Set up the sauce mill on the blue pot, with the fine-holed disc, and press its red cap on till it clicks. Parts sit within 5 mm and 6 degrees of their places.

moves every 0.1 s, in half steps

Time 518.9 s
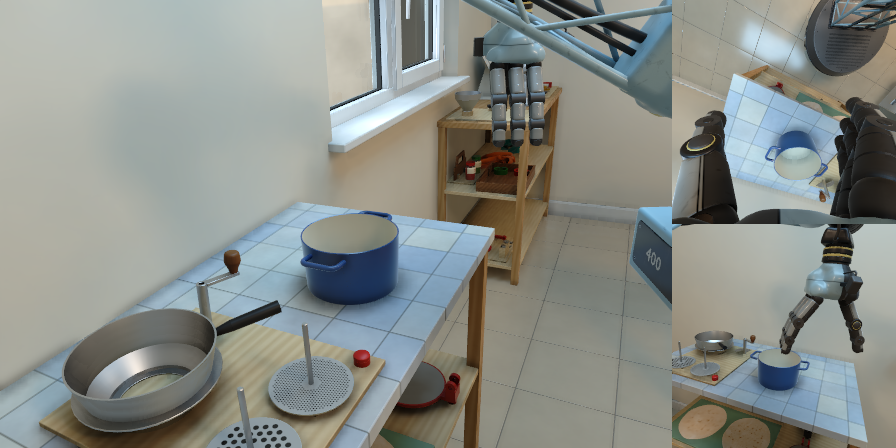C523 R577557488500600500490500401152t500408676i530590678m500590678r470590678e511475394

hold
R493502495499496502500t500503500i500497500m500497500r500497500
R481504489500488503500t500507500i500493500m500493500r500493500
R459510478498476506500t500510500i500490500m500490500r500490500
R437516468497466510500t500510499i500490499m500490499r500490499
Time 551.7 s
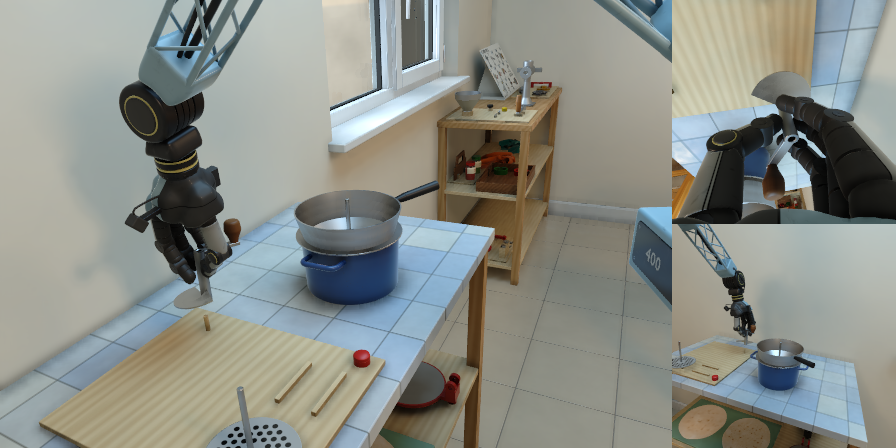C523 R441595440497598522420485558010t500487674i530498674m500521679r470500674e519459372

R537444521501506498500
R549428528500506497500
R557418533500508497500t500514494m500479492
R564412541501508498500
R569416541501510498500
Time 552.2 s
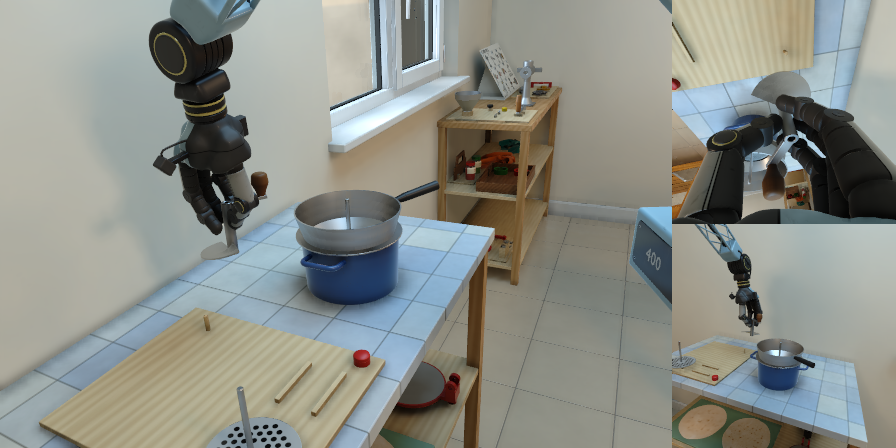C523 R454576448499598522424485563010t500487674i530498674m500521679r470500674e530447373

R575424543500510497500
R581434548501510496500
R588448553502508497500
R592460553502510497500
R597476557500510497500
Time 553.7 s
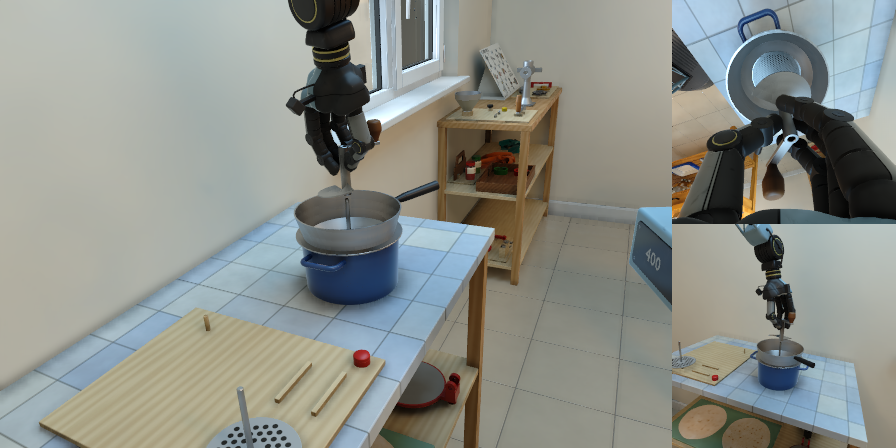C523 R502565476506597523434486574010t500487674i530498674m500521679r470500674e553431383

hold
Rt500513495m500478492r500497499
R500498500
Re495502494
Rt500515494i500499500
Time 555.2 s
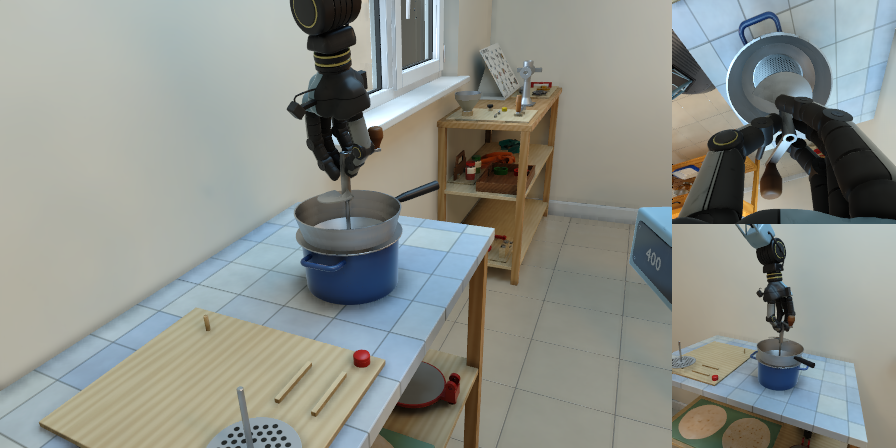C523 R502568476505598520435488575010t500486675i530497674m500520679r470499675e551432385

R500510500
R500508497
R500508500
R500506500
hold
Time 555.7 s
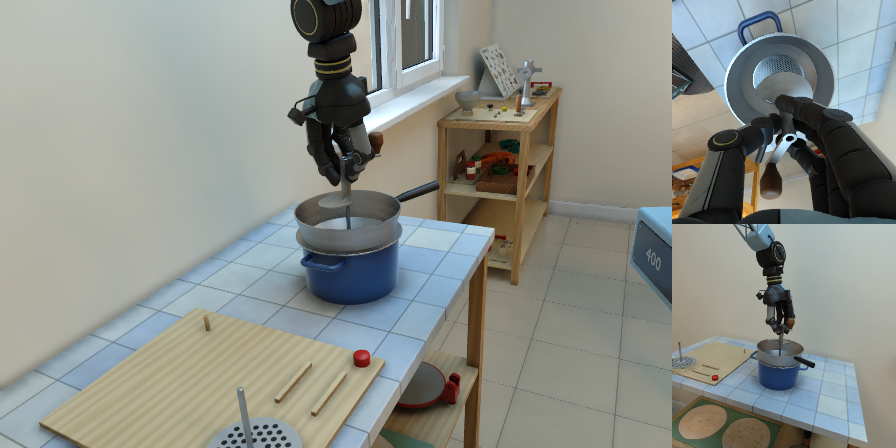C523 R502571476505598520435488575010t500486675i530497674m500520679r470499675e550433385

hold
hold
R500508500
R500522500
R500540500
R501552498
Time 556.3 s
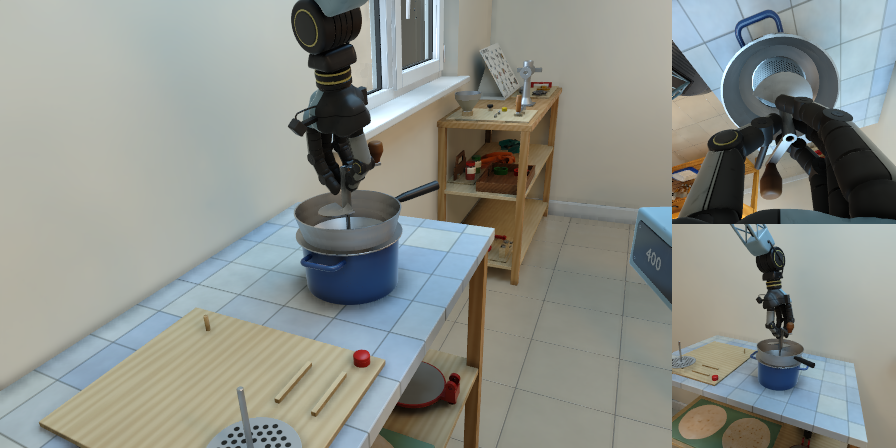C523 R502576476505598520435488575010t500486675i530497674m500520679r470499675e548435386

R501562498
R501564498
R500558500
R500544500
R500530500
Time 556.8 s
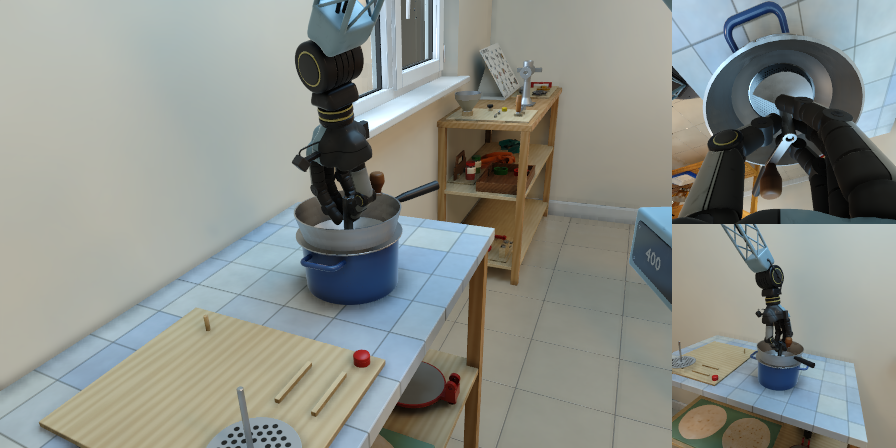C523 R502590476505598520435488575010t500486675i530497674m500520679r470499675e541441391

R500518500
R500514500
R501510498
R501506498
R501504498
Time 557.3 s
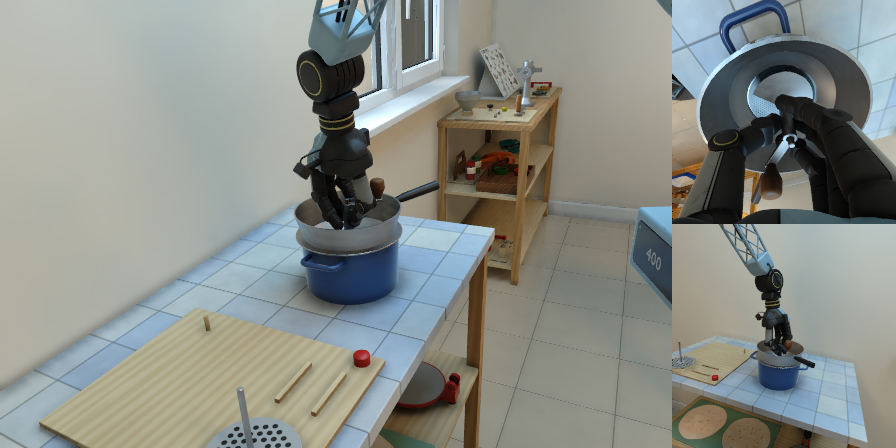C523 R502593476505598521435488575010t500487675i530497674m500520679r470499675e539443392

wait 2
R500502500t500508497m500487496r500499500
Rt500499500m500499500r500500501
Ri500501500m500501500r500501500
Rt500499500
Rt500499500i500502500m500500499r500501499
Rt500499500m500500499r500502500
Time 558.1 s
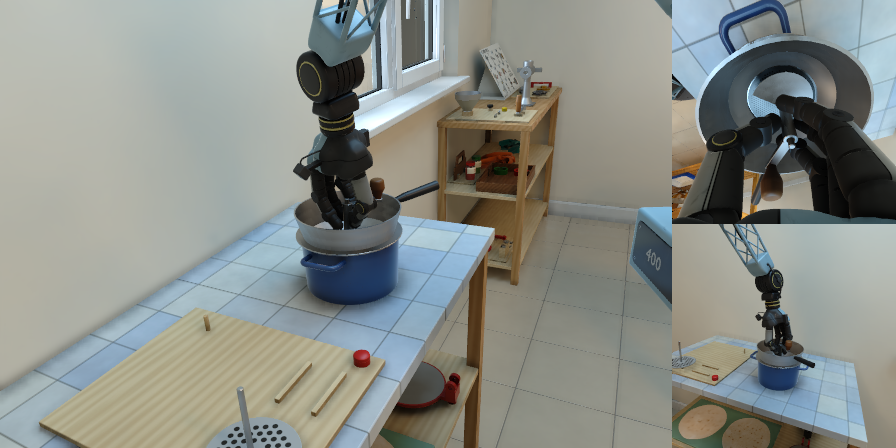C523 R502593476505598521435488575015t500485676i530498674m500523679r470500675e539443392

R500498500t500495500i500506501m500504500r500506501
Rt500490500i500516503m500507499r500515502
Rt500488500i500517502m500509499r500521502
Rt500488500i500517502m500509499r500521502
Rt500490500i500519502m500508500r500517502
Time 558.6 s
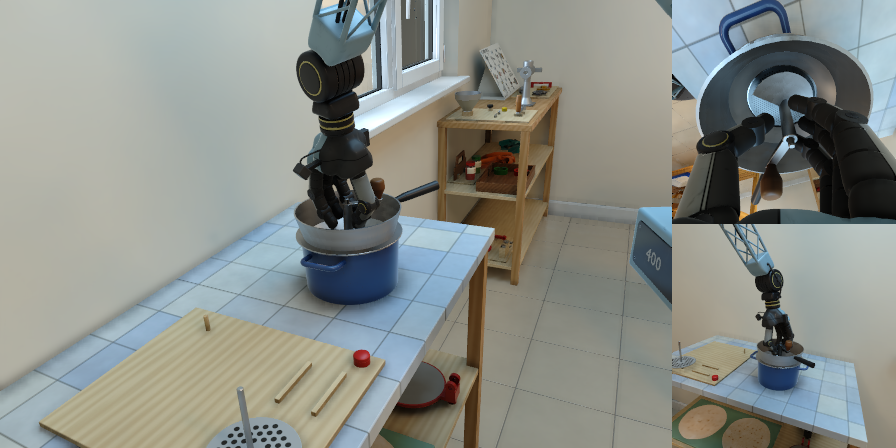C523 R502593476505598521435488575035t500473676i530516676m500531678r470520677e539443392

Rt500494500m500504500r500510501
Rm500501500
R500498500i500504500r500503500
R501486498t500497500i500504500m500502500r500504500
R501466498t500497500i500504500m500501500
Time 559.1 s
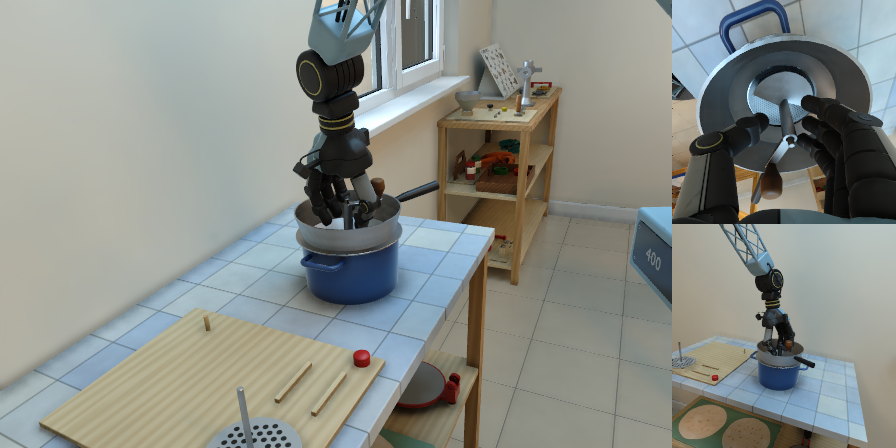C523 R502592476505598521435488575045t500467676i530531678m500535678r470531678e540442392

R501436498m500499500
R501416496
R500422468499502502500m500498500
R503444434496506502500
R504472402493508503500
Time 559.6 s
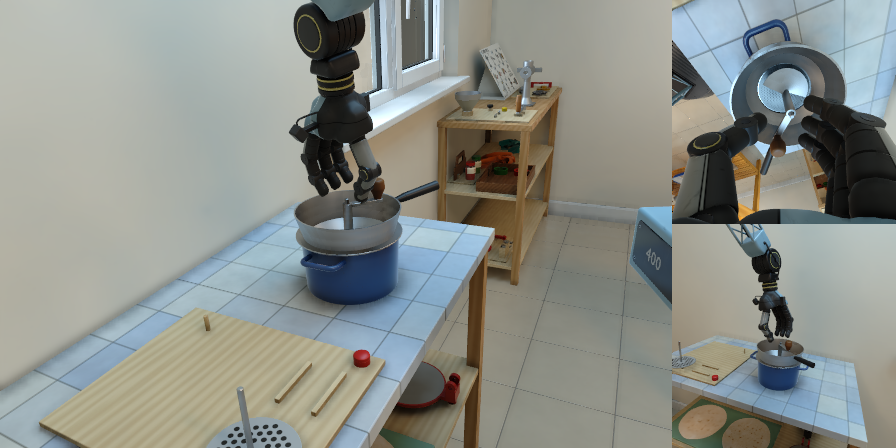C523 R502576470504598520436487576046t500465676i530534678m500534678r470533678e550433384

R501490388492508501500
R504508385492508501500
R502520386490510503500
R504536390490510503500
R503550399490510503500
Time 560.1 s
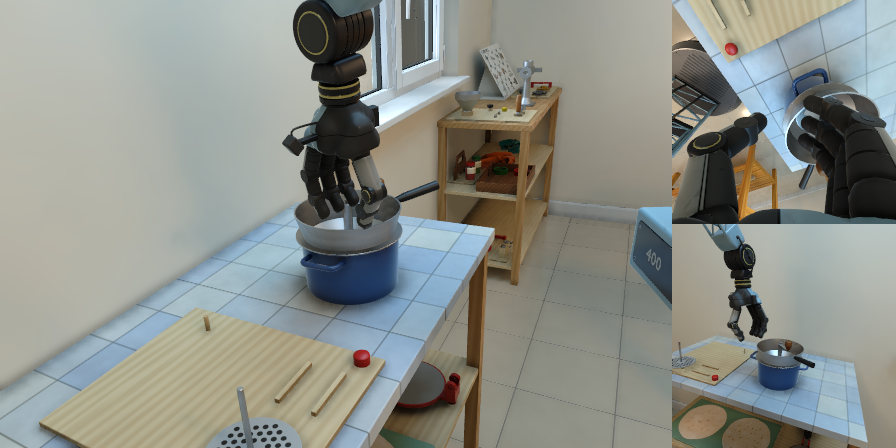C523 R503577444503599513442491581046t500465676i530534678m500534678r470533678e557428373

R502570408489510502500
R501582420489510502500
R501592430490510503500
R502594435490508503500
R502592438490508503500e448536517
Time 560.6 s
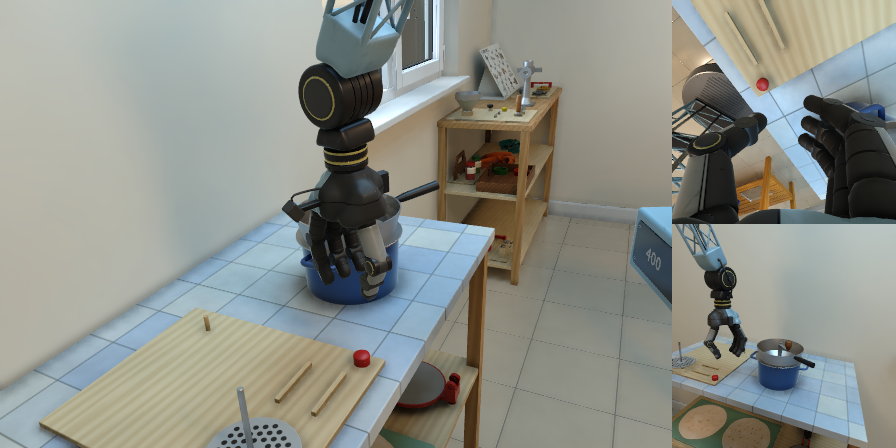C523 R503598421502600505450496586046t500465676i530534678m500534678r470533678e548433372

R502584445492508504500e453534521
R501564457493506503500
R501540471496504502500
R499518487
R501506496
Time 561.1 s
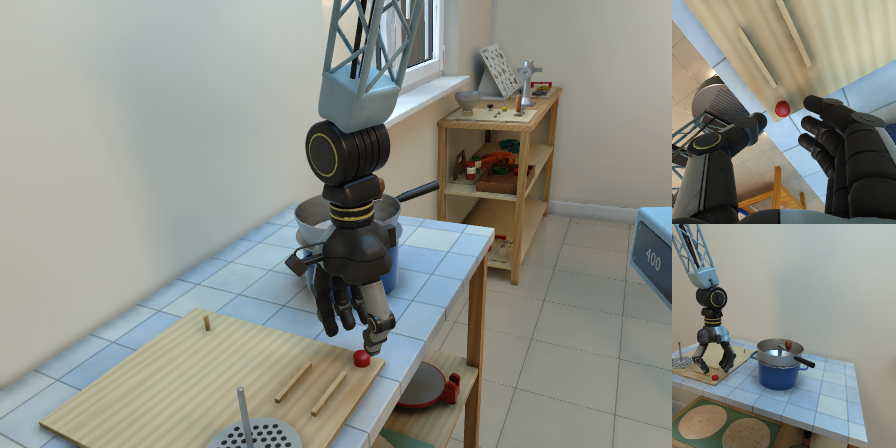C523 R503613411500600501454499589046t500465676i530534678m500534678r470533678e539439375

R502500501499500502500
R502500501
hold
hold
hold
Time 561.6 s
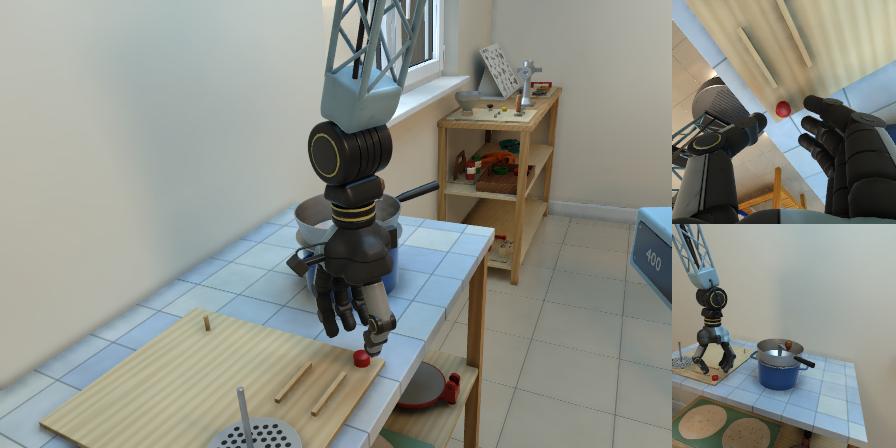C523 R503613411500600500454499589046t500465676i530534678m500534678r470533678e540439376

hold
R500510500t500503500i500497500m500497500r500497500
R498520499t500502500i500499500m500499500r500499500
R498532499498500499500t500508498i500496499m500496499r500496499
R498536499t500501500i500498500m500498500r500499500
R501534498t500504499m500498500r500498500
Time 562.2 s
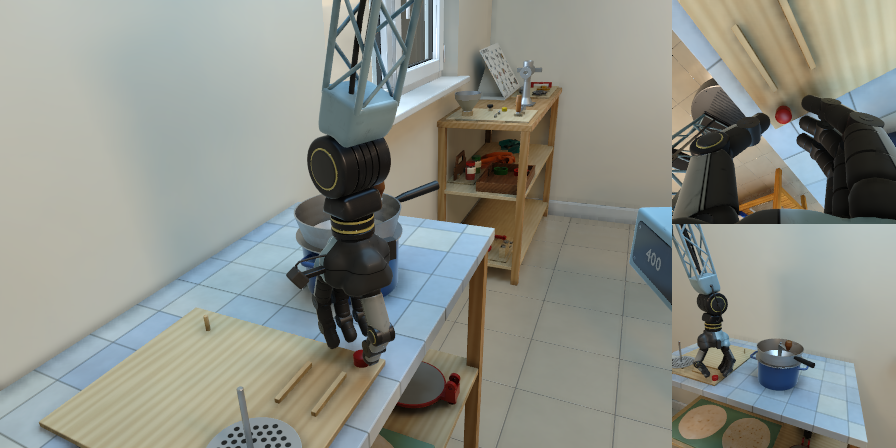C523 R503618411500600500454500589038t500469675i530531677m500531677r470530678e536443379

R501524498t500498501r500500501
R501512498
R500504500
hold
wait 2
Rt500504500i500497500m500497500r500495499
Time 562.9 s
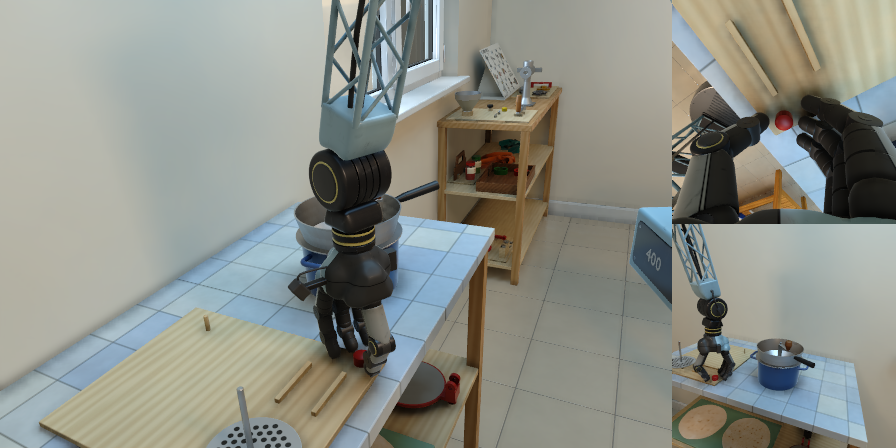C523 R503622411500600500454500589039t500468676i530530678m500530678r470531679e534445381

Rt500507500i500494500m500494500r500492499
Rt500510500i500491501m500491501r500489500
Rt500511500i500489500m500489500r500489500
Rt500501500i500499500m500499500r500499500
Rt500504499i500499499m500498499r500499499
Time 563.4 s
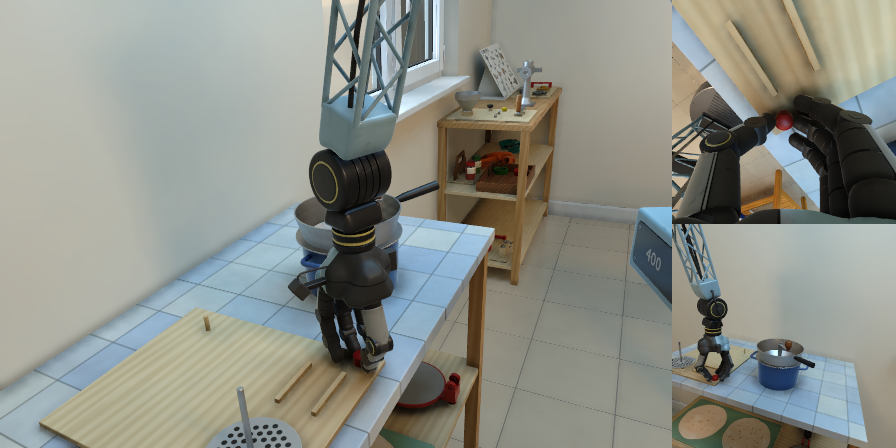C523 R503622411500600500454500589022t500477676i530520678m500522679r470519678e534445381

Rt500506497i500499499m500497498r500499499
Rt500508497i500497499m500496498r500497499
Rm500495499
Rt500505499m500494499
Ri500499500m500493498
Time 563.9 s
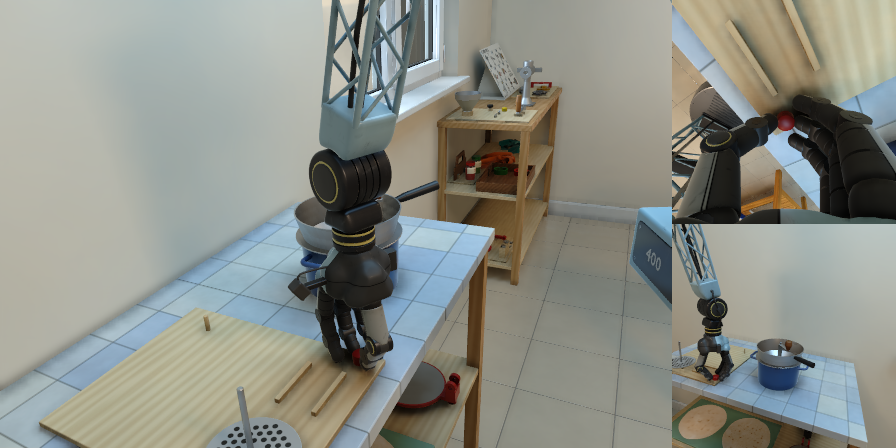C523 R503622411500600500454500589021t500480675i530519677m500524678r470517677e534445381

Ri500499500m500492498r500499500
hold
R500498500i500499500r500499500
R500490500t500505499r500499500
R500478500
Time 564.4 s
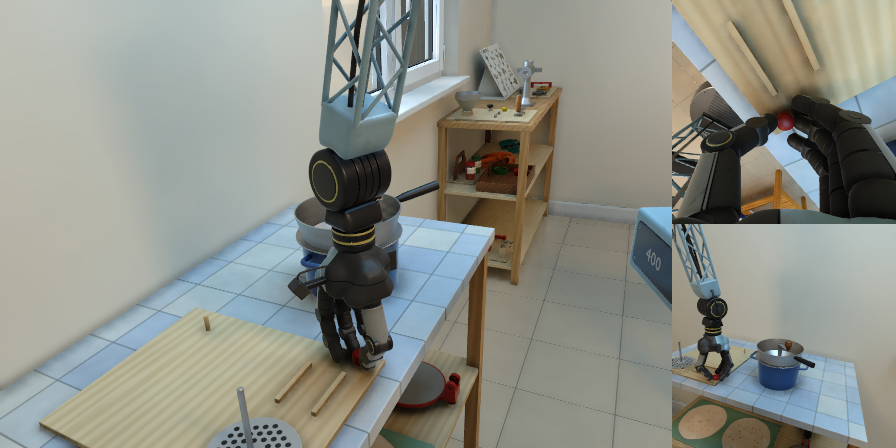C523 R503621411500600500454500589020t500480675i530518677m500523678r470516677e534444381

R500464500
R501456498
R500460500t500506498i500499500m500491498r500499500
R500472500
R500486500
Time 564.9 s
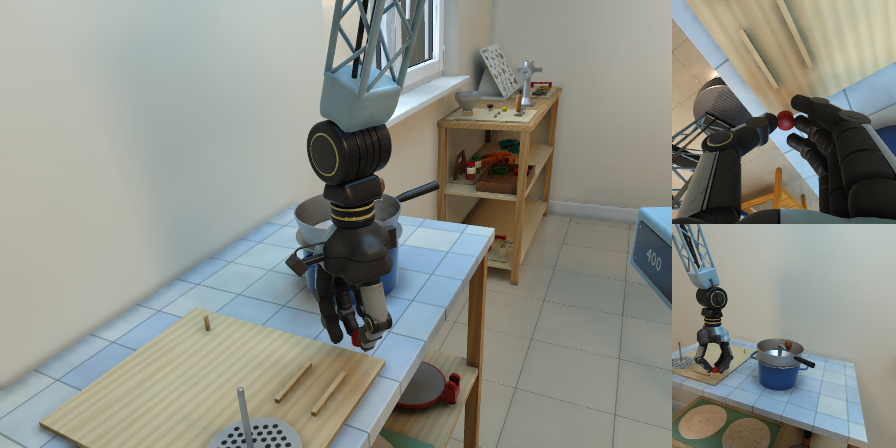C523 R503613411500600500454500589020t500480676i530517677m500523679r470516677e540439376

hold
hold
hold
R499490509500498500500
R500476517500496500500
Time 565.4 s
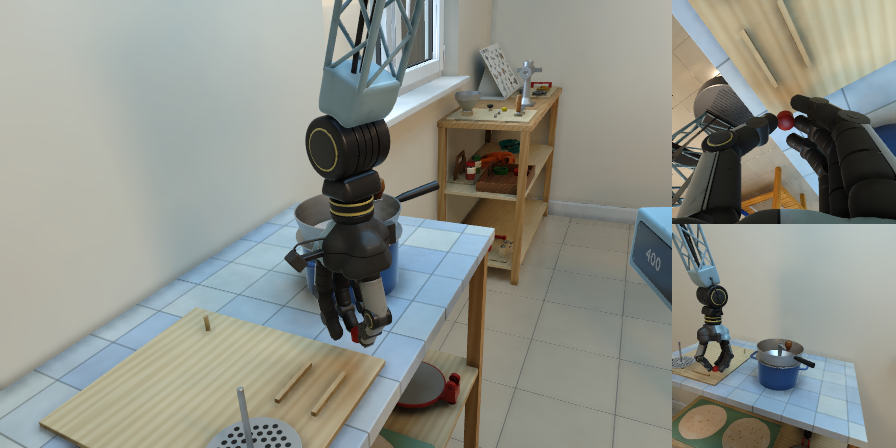C523 R503611412500600500453500588020t500480676i530517677m500523679r470515677e541438376

R501454530502492501500
R501438540502490501500
R498422550502486501500
R498412558502484501500
R498408562502484501500
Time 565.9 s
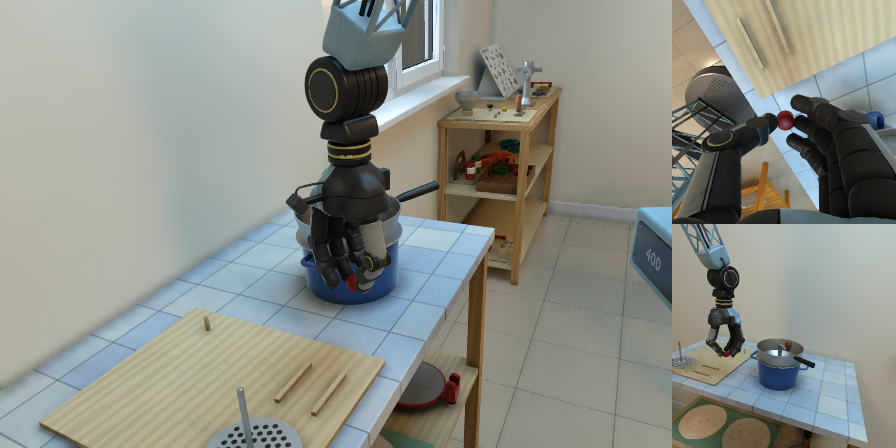C523 R503595422499600501445499583020t500480676i530517677m500523679r470515677e552431376

R499408563502484501500
R497416569502482501500
R498424579503480500500
R499440590503480500500
R498454599502482501500i500499500m500490497r500499500
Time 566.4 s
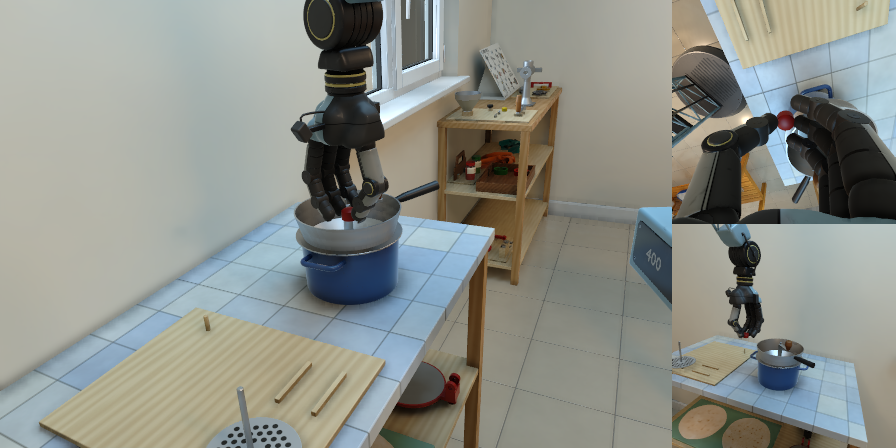C523 R502573443497600502431497572020t500480676i530517677m500523679r470515677e564425380

R498472606502484501500
R496486610502484501500
R496496610503484500500e471524548
R498502606504484501500e471526551
R499514590503486502500e472526549
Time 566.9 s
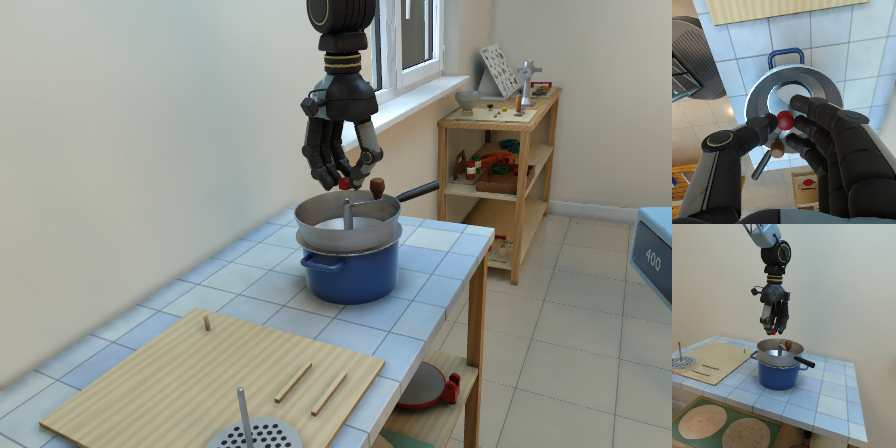C523 R502571470496600503421495562020t500480676i530516677m500523679r470514677e559430393

R500526569502490501500
R501534537502494501500
R500532514
hold
R501506498
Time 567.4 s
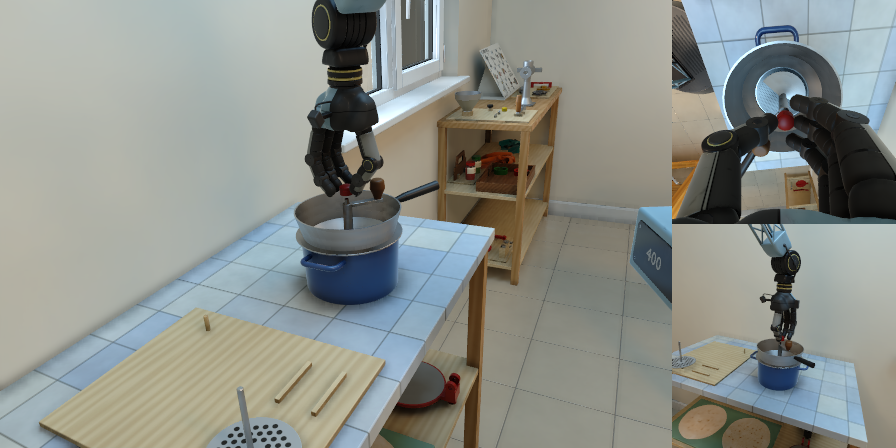C523 R502577477496600503419494559020t500480676i530516677m500523679r470514677e554435400

hold
hold
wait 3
R500502500
R498506499
R498508499
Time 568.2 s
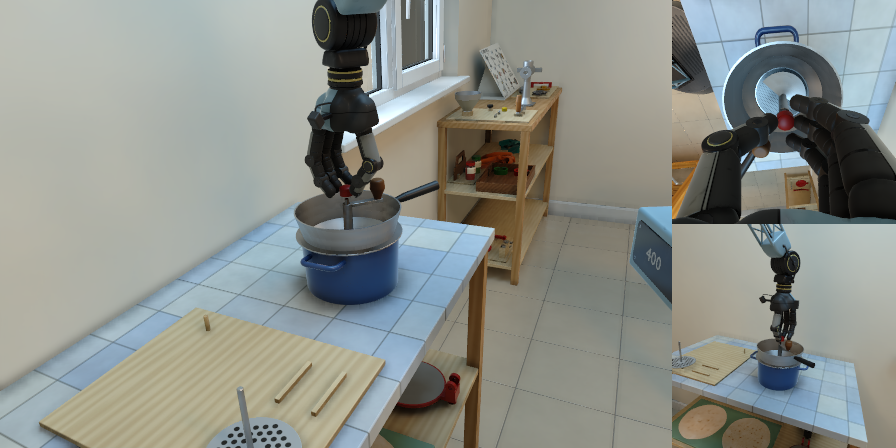C523 R502578477495600504419494559020t500480676i530516677m500523679r470514677e554435400

R498510499
R500510500
R500510500
R500510500
R500510500
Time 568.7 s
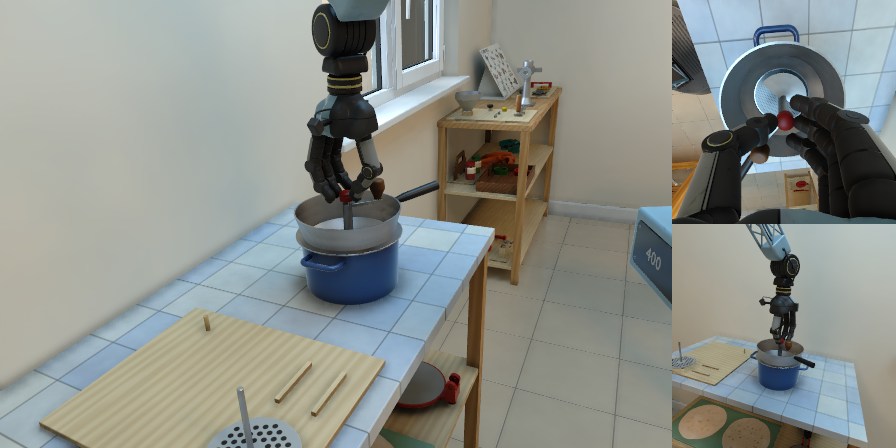C523 R501580477495600504419494559020t500480676i530516677m500523679r470514677e553436401

R500508500
hold
hold
hold
R500498500t500503499m500494498
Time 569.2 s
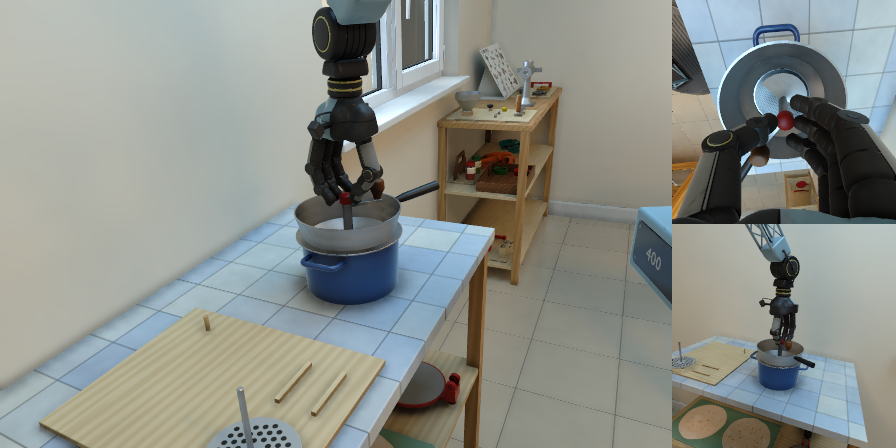C523 R501581477495600504419494559020t500480676i530516677m500523679r470514677e552436401

Rt500501500m500499500
Rt500499500i500501500m500501500r500501500
Rt500499500
Rt500499500i500502500m500501500r500502500
R501496498t500498500i500502500r500502500
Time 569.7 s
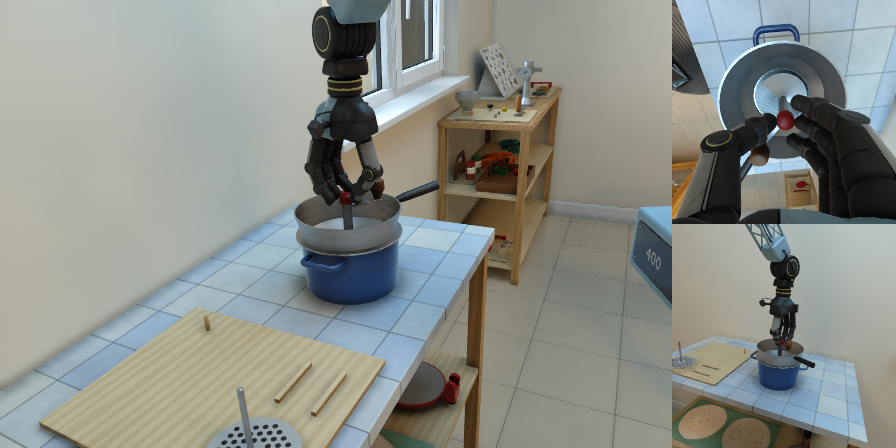C523 R501581477495600504419494559024t500478676i530517677m500525679r470516677e552436401

R501486498t500495499i500506500m500505499r500506500
R499474502t500492500i500510501m500507499r500511501
R487468511498500499500t500493500m500504499r500510501
R476474520495500497500i500506501m500501500r500507501
R467488526495500494500m500499500
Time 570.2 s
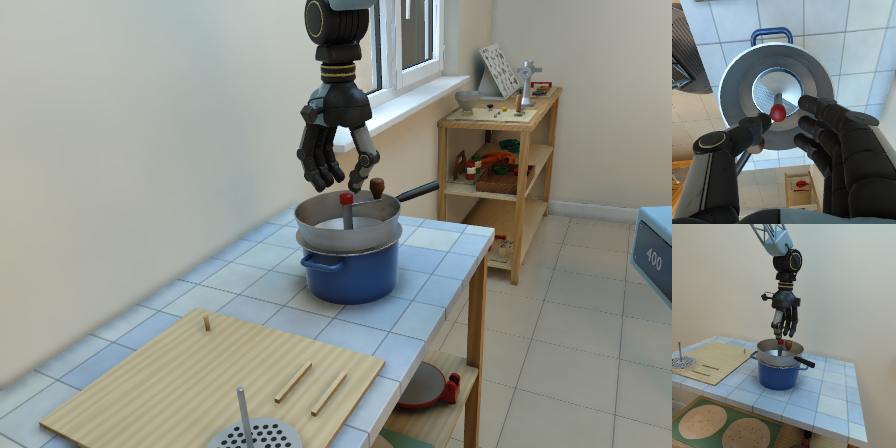C523 R499575479497600502419497559036t500470676i530527678m500530678r470527678e553436401

R467500526495500494500r500502500
R478510517t500499500m500499500
R491518509498500499500r500501500
R500522503
R500520500
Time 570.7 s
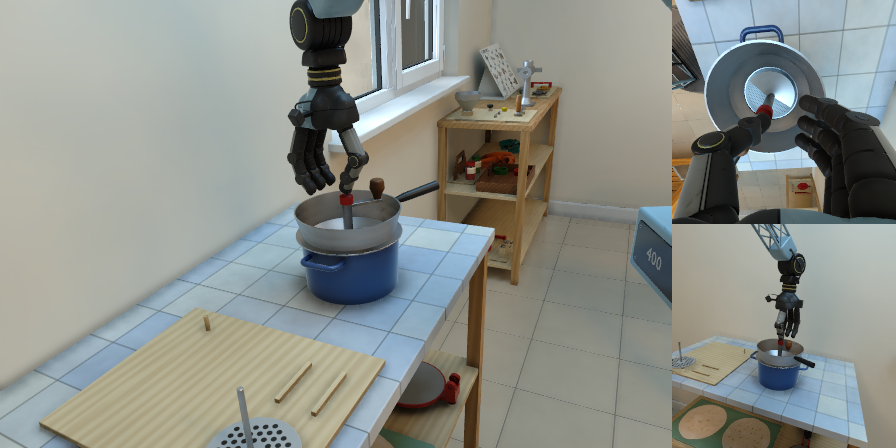C523 R495578482500600499419500559036t500470675i530528678m500529678r470528678e547441405

R500524500
R500530500
R500530500
Rt500498502
hold
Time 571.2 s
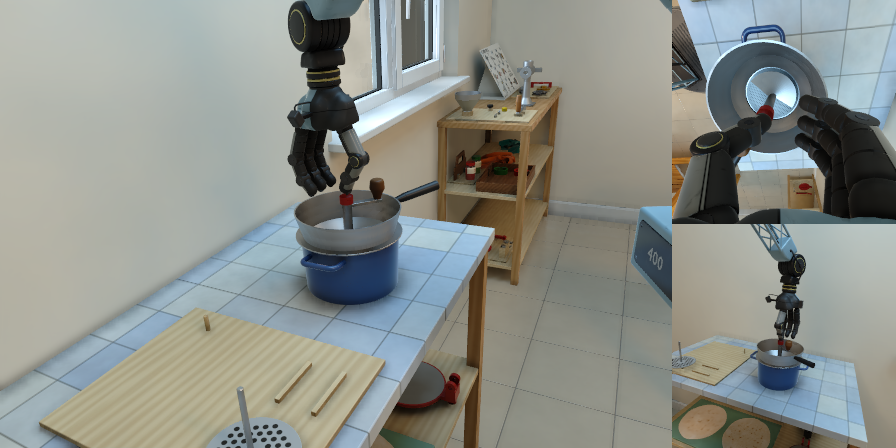C523 R495578482501600498419502559035t500471674i530528678m500529678r470528678e546442405

Rt500497503
hold
R499520502t500491504i500505500m500504500r500505500
R499506502t500486504i500509500m500508500r500508500
R500480500t500481503i500511500m500510500r500511500
R505446496t500476502i500512500m500511500r500511500
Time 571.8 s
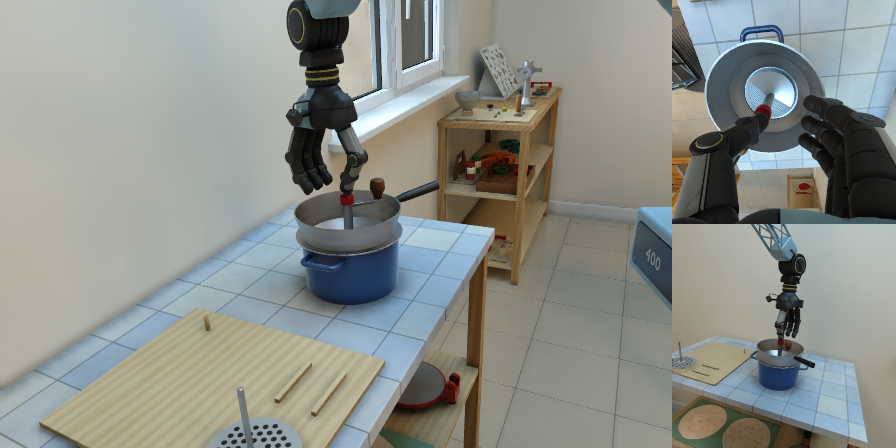C523 R495577482501600499419502559050t500462677i530536678m500536678r470535678e547441405

R511412491t500483499i500511500m500511500r500512500
R520398482i500512500m500512500r500512500
R526402474t500497499i500508500
R528410471t500500499
R525426476
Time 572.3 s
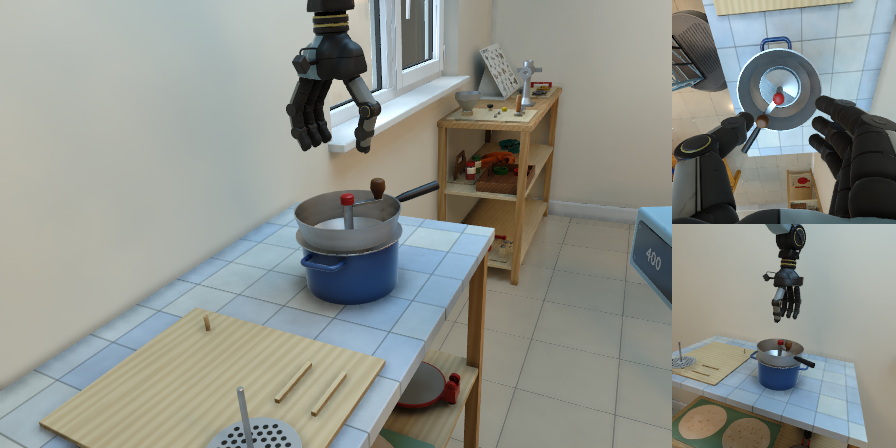C523 R499556478499600500419499559080t500446676i530549678m500550678r470550678e561430396

R519450484
R510474490
R503490495
hold
hold
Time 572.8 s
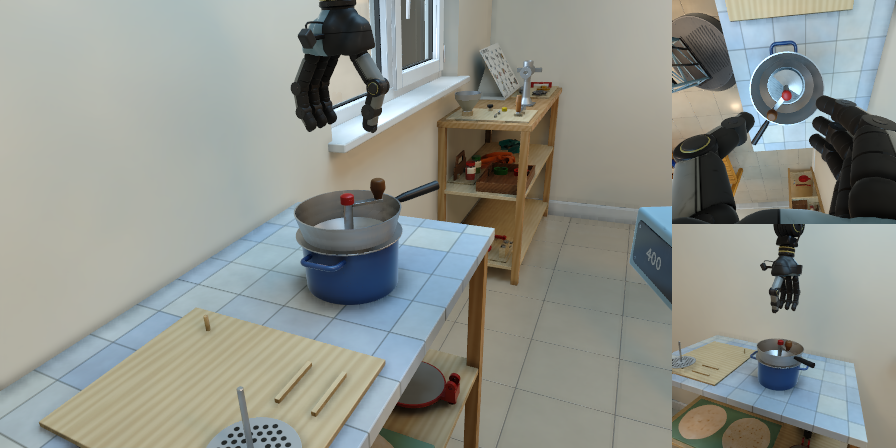C523 R502547475499600500419499559080t500447676i530550678m500550678r470550678e566427392

hold
hold
hold
hold
hold
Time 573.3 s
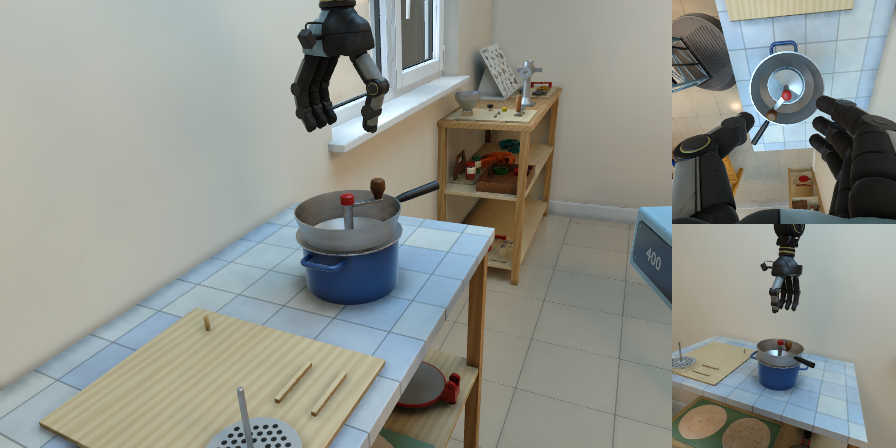C523 R502547475499600500419500559080t500447676i530550678m500550678r470550678e565427393

hold
hold
hold
hold
hold
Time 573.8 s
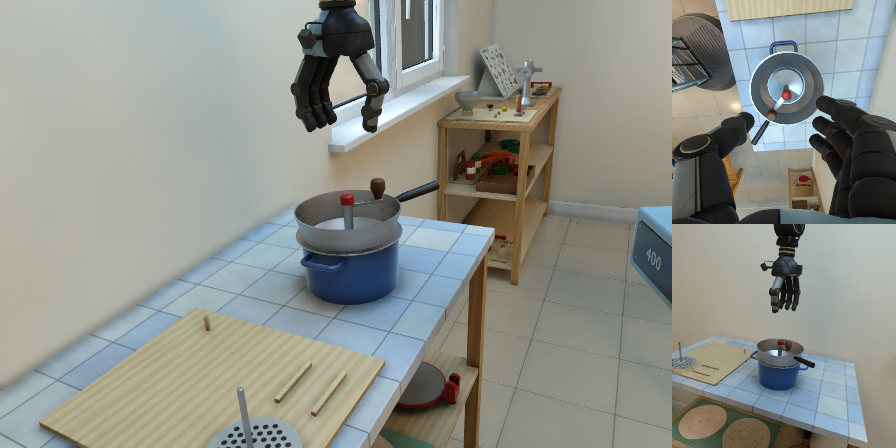C523 R502547475499600500419500559080t500447676i530550678m500550678r470550678e565427393

done
